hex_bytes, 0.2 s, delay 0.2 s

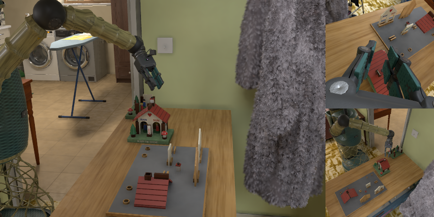R -39 426 1563, 43 68 -59, -81 1 -58, 26. Camera 1469, -1 33 94, 100 2 0

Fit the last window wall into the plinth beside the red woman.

9918D79B56F08058F7C48
